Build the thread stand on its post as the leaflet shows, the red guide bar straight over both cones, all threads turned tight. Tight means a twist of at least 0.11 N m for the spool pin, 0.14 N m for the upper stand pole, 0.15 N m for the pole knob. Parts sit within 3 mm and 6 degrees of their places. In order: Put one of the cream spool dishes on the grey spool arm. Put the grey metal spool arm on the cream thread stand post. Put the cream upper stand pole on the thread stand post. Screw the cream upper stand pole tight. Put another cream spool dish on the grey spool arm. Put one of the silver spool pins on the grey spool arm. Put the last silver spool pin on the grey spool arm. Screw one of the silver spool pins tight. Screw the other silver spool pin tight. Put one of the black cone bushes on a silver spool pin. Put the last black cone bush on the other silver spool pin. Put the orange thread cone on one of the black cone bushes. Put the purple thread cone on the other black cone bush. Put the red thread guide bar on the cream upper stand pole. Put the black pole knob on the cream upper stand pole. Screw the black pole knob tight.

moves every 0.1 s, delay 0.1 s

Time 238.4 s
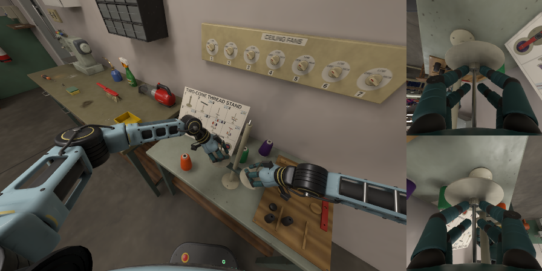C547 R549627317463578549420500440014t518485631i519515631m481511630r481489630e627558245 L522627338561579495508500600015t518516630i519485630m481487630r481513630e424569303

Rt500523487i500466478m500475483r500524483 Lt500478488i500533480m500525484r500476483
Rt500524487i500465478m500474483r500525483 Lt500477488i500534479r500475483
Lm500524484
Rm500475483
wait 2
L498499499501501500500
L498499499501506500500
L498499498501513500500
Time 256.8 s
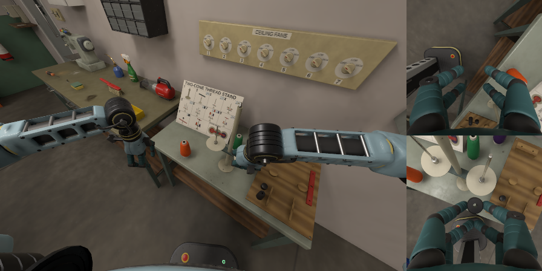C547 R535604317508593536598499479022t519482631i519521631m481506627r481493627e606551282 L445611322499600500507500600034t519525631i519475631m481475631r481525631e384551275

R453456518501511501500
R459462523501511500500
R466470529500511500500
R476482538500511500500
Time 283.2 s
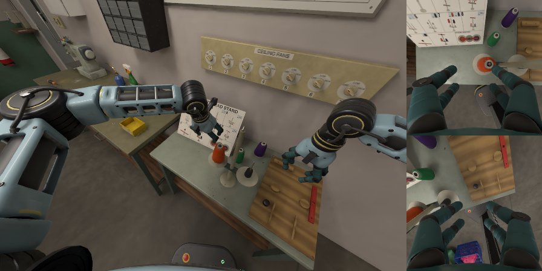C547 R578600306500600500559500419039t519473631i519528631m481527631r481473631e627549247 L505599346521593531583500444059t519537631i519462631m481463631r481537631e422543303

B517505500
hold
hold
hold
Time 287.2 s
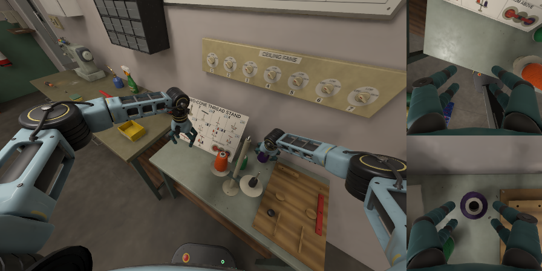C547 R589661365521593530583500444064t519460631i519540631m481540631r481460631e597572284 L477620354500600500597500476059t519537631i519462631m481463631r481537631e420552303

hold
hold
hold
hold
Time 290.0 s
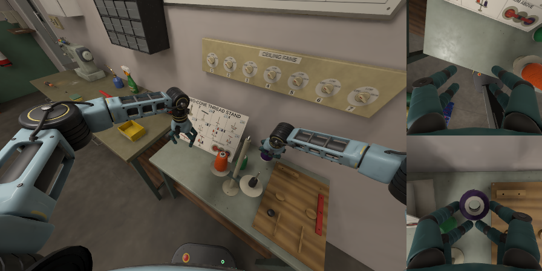C547 R584640353521592532583500444045t519470631i519531631m481509626r481490626e611561275 L477620354500600500597500476059t519537631i519462631m481463631r481537631e420552303

R484446460499500500500
R484445460
R484445460
R484445460
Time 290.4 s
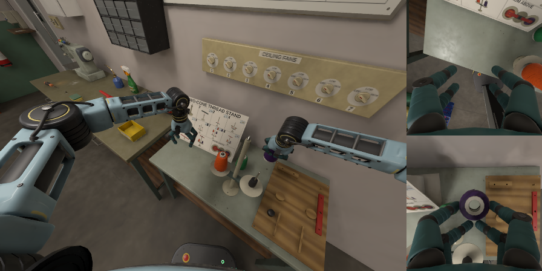C547 R579621340521592532583501444045t519470631i519531631m481509626r481490626e618553267 L477620354500600500597500476059t519537631i519462631m481463631r481537631e420552303

R484446460
R484446460
R484446460
R482450461e501481493
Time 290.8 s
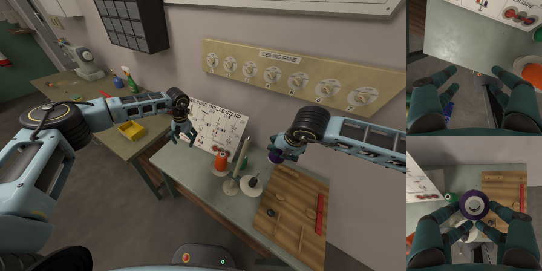C547 R574603327521592532583501444045t519470631i519531631m481509626r481490626e622548260 L477620354500600500597500476059t519537631i519462631m481463631r481537631e420552304

R478457463e498483500
R469471468e492483512
R459488473
R453505480
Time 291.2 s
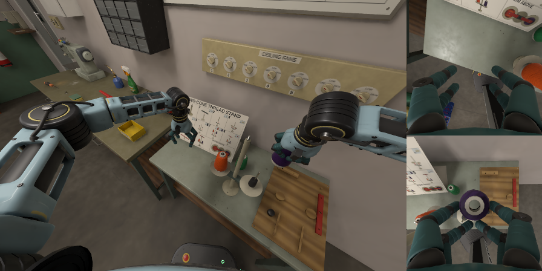C547 R567588314521592532583501444045t519470631i519531631m481509626r481490626e622543259 L477620354500600500597500476059t519537631i519462631m481463631r481537631e420552304

R454518485
R465520489
R480514493
hold
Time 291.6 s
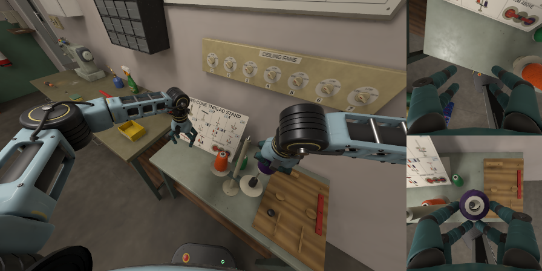C547 R553592308522592531583499444045t519470631i519531631m481509626r481490626e615541270 L477620354500600500597500476059t519537631i519462631m481463631r481537631e421552303

R498501497
hold
hold
R498513501
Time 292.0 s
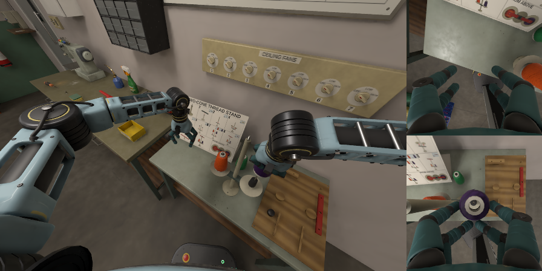C547 R551594308521593531583500444045t519470631i519531631m481509626r481490626e613541272 L477620354500600500597500476059t519537631i519462631m481463631r481537631e420552304

R498527503
R498540502
R499546500
R500547498
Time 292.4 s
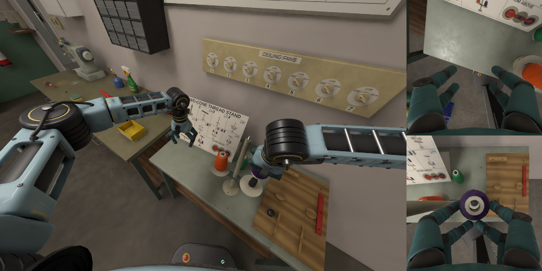C547 R551601309521593531583500444045t519470631i519531631m481509626r481490626e613544274 L477620354500600500597500476059t519537631i519462631m481463631r481537631e420552304

R500544498e496518505
R500538498e498514504
R500532498e497511505
R499528498
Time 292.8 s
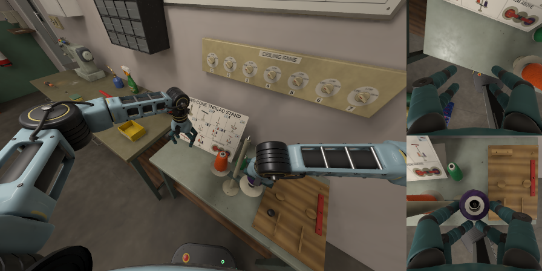C547 R550616309521593531583500444045t519470631i519531631m481509626r481490626e612551275 L477620354500600500597500476059t519537631i519462631m481463631r481537631e420552303

R500524498
R500518499
R500512499
hold
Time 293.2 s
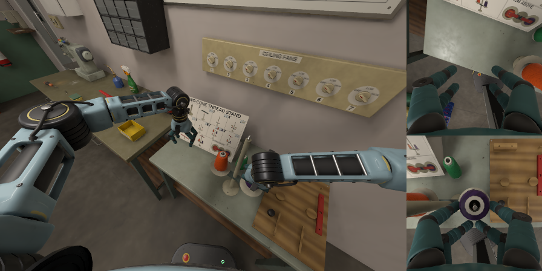C547 R550625309521593531583500444045t519470631i519531631m481509626r481490626e611554276 L477619354500600500597500476059t519537631i519462631m481463631r481537631e420552303

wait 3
R500500499
hold
hold
R500499497
hold
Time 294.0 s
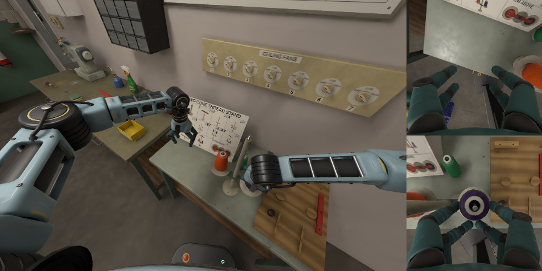C547 R550627309521593531583500444045t519470631i519531631m481509626r481490626e611555276 L477619354500600500597500476059t519537631i519462631m481463631r481537631e420552304

hold
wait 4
R499500499
hold
hold
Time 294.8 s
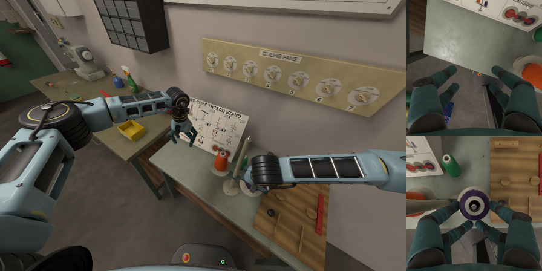C547 R550627308521593531583500444045t519470631i519531631m481509626r481490626e611555276 L477619354500600500597500476059t519537631i519462631m481463631r481537631e420552304

hold
R500501499t500507499i500488498
Rt500499500i500499500
Rt500498500i500502500m500502500r500498500
R500500499t500496500i500504500m500505501r500495501
Rt500491500i500509500m500518503r500482503
R499497499t500490500i500510500m500522504r500479504
R499488499t500496500i500504500m500521504r500480504
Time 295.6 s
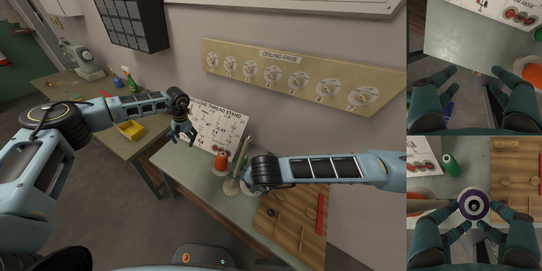C547 R550627308521593531583500444054t519465631i519535631m481514627r481486627e611555276 L477619354500600500597500476059t519537631i519462631m481463631r481537631e420552304

R498478497t500502500i500499500m500514503r500486503
R492471488i500496500m500508502
R486468478r500495501
R485471476499500500500m500503500
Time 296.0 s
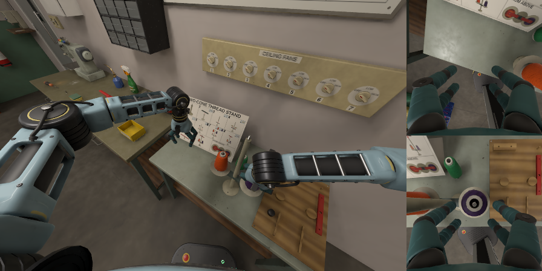C547 R550621307521593531583500444061t519462631i519539631m481534631r481466631e611553276 L477619354500600500597500476059t519537631i519462631m481463631r481537631e420552303

R493476484
R511481505497500501500
R530484525496500502500
R543485538496500503500
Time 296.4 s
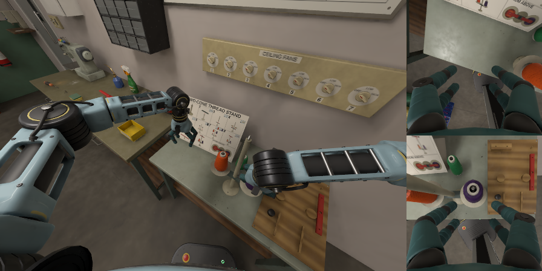C547 R548612302520593530583500444058t519463631i519537631m481537631r481464631e611549276 L478619354501600500597500476059t519537631i519462631m481463631r481537631e421552304

R549486542496500503500
R552487538497500503500e519496468
R554489531497500503500e517496468
R558492521497500502500
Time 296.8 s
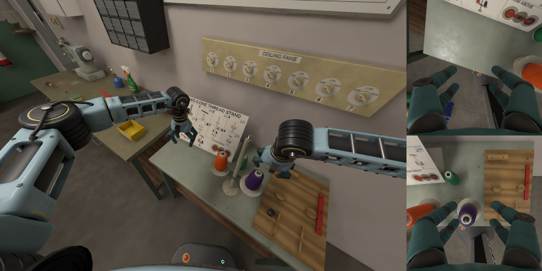C547 R562608316517595525583500444058t519463631i519537631m481537631r481464631e619548265 L477619354500600500597500476059t519537631i519462631m481463631r481537631e420552304

R562495513497500502500
R565497506497500502500
R567498502497500502500
R567500499496500502500
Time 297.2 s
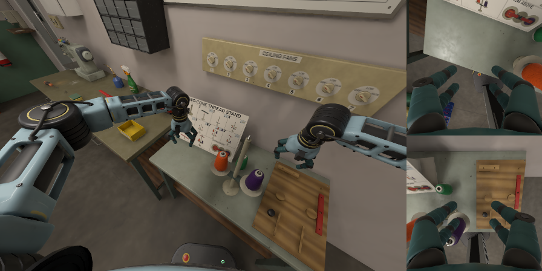C547 R583606322514597521583500445058t519463631i519537631m481537631r481463631e625548252 L477619354500600500597500476059t519537631i519462631m481463631r481537631e420552304

R566501498496500502500
R562507496496500502500
R557513493496500502500
R549524488496499502500
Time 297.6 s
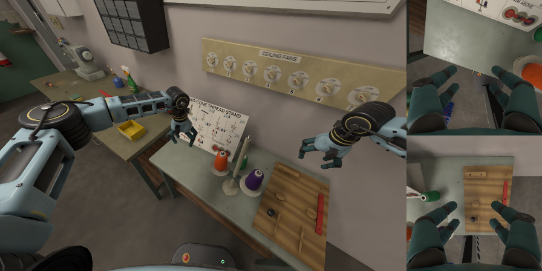C547 R606606322510598516583500445058t519463631i519537631m481537631r481463631e628551242 L477619354500600500597500476059t519537631i519462631m481463631r481537631e420552304

R542534483496500502500
R534544479497500502500
R529550476497500502500
R525554474497500502500
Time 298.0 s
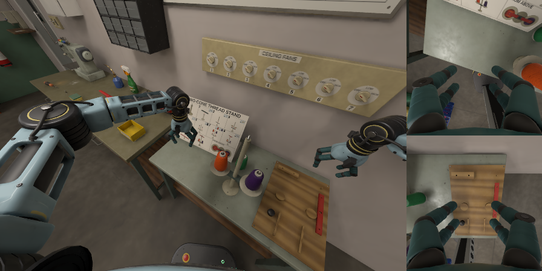C547 R621617318507599511584500445058t519463631i519537631m481537631r481463631e628553236 L477619354500600500597500476059t519537631i519462631m481463631r481537631e420552304

R524556473496500502500
R524556473496500502500
R525556473496500502500
R525556474497500502500e500505511
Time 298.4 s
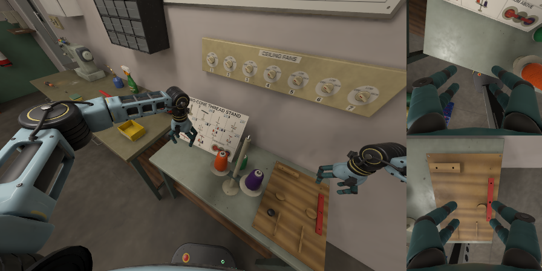C547 R630637310503600506584500445058t519463631i519537631m481537631r481463631e628555234 L477619354500600500597500476059t519537631i519462631m481463631r481537631e420552304

R524556474497499501500e498507515
R522554477497499501500e497509520
R517550481e496510522
R511534488499500500500e497510519
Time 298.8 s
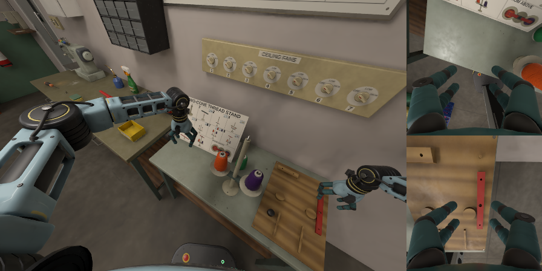C547 R639657301501600501584500446058t519463631i519537631m481537631r481463631e628558238 L477620354500600500597500476059t519537631i519462631m481463631r481537631e420552304

hold
hold
hold
R498499499500500500500
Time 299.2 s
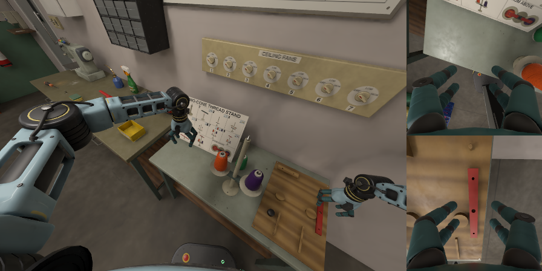C547 R642666298500600500584500446058t519463631i519537631m481537631r481463631e627559242 L477620354500600500597500476059t519537631i519462631m481463631r481537631e420552304

R499499499
hold
hold
Rt500512500i500488500m500488500r500511500
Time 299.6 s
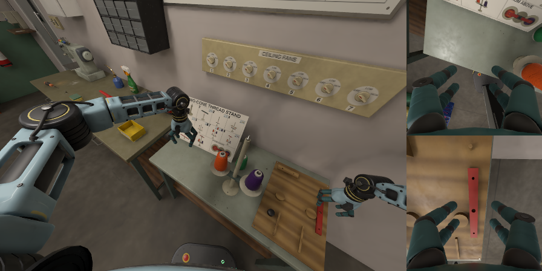C547 R642666298500600500584500446058t519463631i519537631m481537631r481463631e627559242 L477620354500600500597500476059t519537631i519462631m481463631r481537631e420552304

Rt500503500i500496500m500496500r500504500
Rt500507499i500489498m500488499r500512498
Rt500505500i500494500m500495500r500506500
Rt500505500i500495500m500495500r500505500
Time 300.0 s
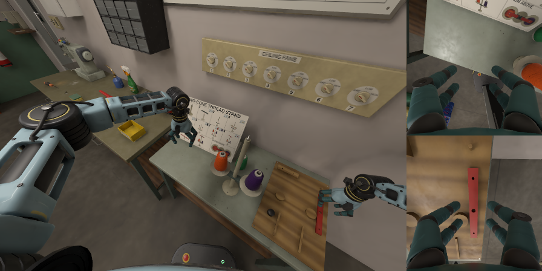C547 R642666298500600500584500446044t519470631i519529631m481529631r481471631e627559242 L477620354500600500597500476059t519537631i519462631m481463631r481537631e420552304

Rt500504500i500497500m500497500
Rt500504499i500492498m500492498r500508498
Rt500501500i500499500m500499500r500501500
hold
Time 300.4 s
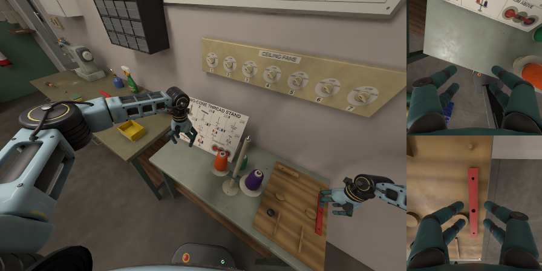C547 R642666298500600500584500446032t519475630i519523630m481523630r481477630e627559242 L477620354500600500597500476059t519537631i519462631m481463631r481537631e420552304

Rr500497501
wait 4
R498498499
hold
hold
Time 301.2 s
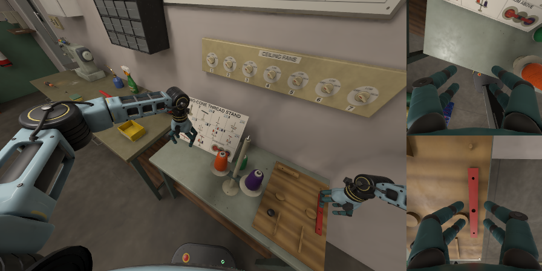C547 R642665298500600500584500446034t519475631i519524631m481525631r481475631e627559242 L477620354500600500597500476059t519537631i519462631m481463631r481537631e420552304

hold
R499513500
R499526500
R499534500
R499532500
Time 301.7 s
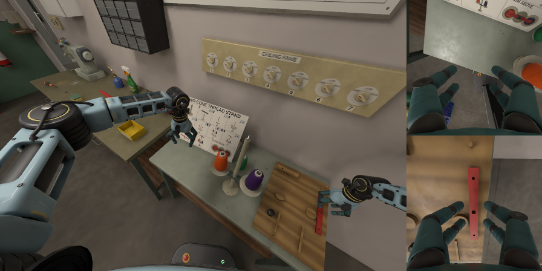C547 R642669299500600500584500446034t519475631i519525631m481525631r481475631e626561245 L477619354500600500597500476059t519537631i519462631m481463631r481537631e420552304

R499521500
R498510499
hold
hold
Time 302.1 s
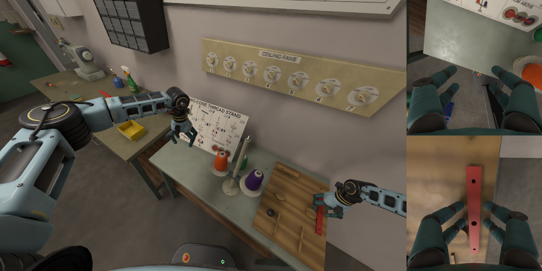C547 R642678298500600500584500446034t519475631i519525631m481525631r481475631e624565250 L477620354500600500597500476059t519537631i519462631m481463631r481537631e420552303

hold
hold
Rt500512500i500488500m500489500r500512500
hold
Rt500512500i500488500m500488500r500512500
